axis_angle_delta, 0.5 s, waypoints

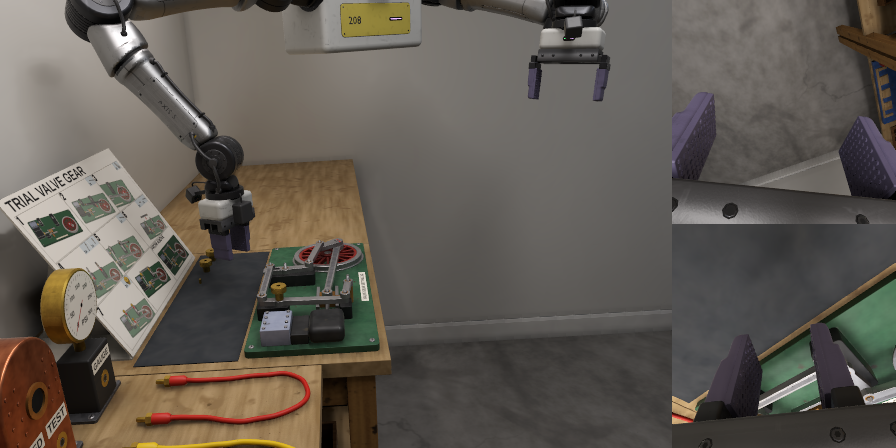R 209 -480 92, 1 0 -100, -40 92 0, 39. L 573 6 344, 2 -15 -99, -94 -35 3, 94. Base. Camera 1132 -890 450, -78 55 -31, 59 80 -6

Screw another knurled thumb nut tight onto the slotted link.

right position: -7.2 0.0 0.0; rotation: 0.00 0.00 1.00 53.5; gripper: 4.2
base: 0.0 0.0 0.0
